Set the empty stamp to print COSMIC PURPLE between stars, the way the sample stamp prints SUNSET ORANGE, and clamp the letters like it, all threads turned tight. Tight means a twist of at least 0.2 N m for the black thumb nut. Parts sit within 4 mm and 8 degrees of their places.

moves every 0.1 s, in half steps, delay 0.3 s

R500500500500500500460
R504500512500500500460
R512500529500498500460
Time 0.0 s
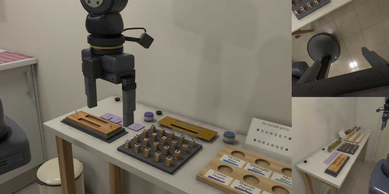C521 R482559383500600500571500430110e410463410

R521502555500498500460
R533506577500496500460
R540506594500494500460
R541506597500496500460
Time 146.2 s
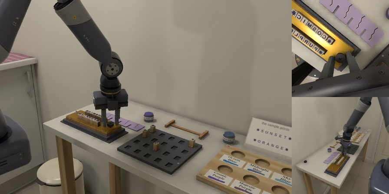C521 R469612477494599515595501531033e436480448

R500498500492416490500
R498498499491416492500
R498500499491416492500
R499500497492424494500
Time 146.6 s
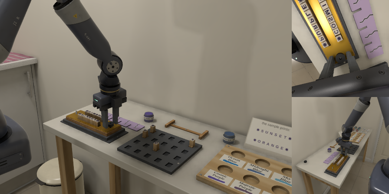C521 R468612477496600509564496576033e435480450

R499500497495452497500
hold
R498498499500498500500
R500498500
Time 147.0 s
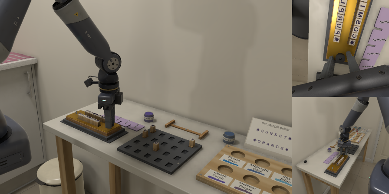C521 R468612477499600502515498599033e434480452

hold
hold
hold
R498500499500502500486
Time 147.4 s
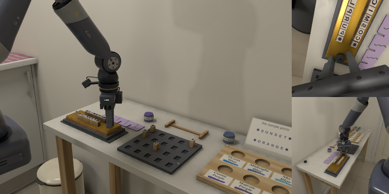C521 R468612477500600500501500600033e434480452

R498500499500506500500
R499500497500512500500
R500498500500524500500
R500498500500558500500
R500498500500590500500
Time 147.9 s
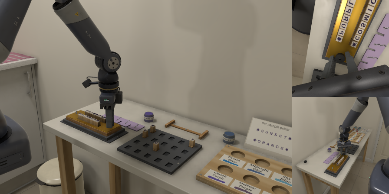C521 R468612477500600500503500600025e434480452

R500498500501606498500
R500498500501604498500
R498498499500578500500
R498498499500552500500
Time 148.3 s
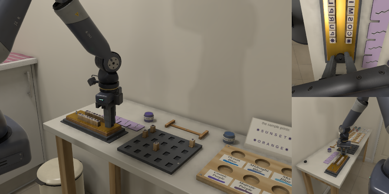C521 R468612477499600500543500590024e434480452

R499498497500538500500
R498498499500536500500
R498498499500536500500
R498498499500540500500
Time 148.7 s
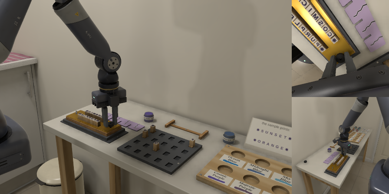C521 R468612477500600500586500551024e434480452

R498498499502566501500
R498498499502594501500
R498498499500606500500
R498498499500608500500
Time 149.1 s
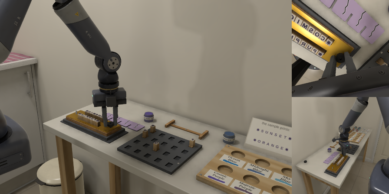C521 R469612477500600500597500525024e434480452

R498498499500608500500
R498498499500610500500
R498498499501608498500
R497498501501610498500
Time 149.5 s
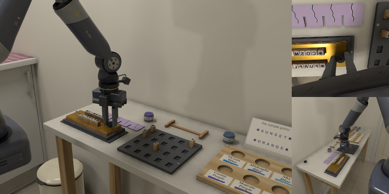C521 R469612477500600500588500453024e434480452

R497498501500608500500
R497498501502606501500
R497498501502580501500
R497498501500552500500
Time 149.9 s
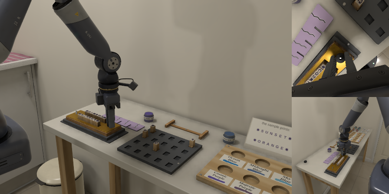C521 R469612477501600500536500407024e434480452

R497498501500538500500
R497498501502536501500
R498498499502536501500
R500498500501540498500
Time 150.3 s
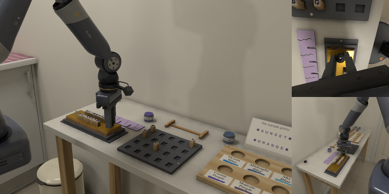C521 R469612477500600499467500406024e434480452

R500500500501566498500
R500500500500592500500
R498500499500604500500
R498500499500608500500
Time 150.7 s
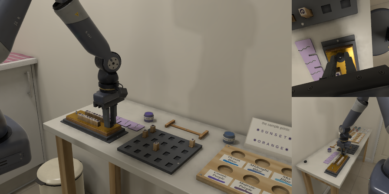C521 R468612477500600500441500419023e434480452

R498500499500610500500
R498500499500610500500
R498500499501606498500
R498500499501602498500
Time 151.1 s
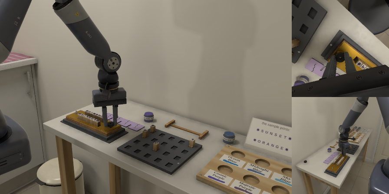C521 R469612477500600500402500479023e434480453

R498500499500564500500
hold
R497498498500504500500
hold
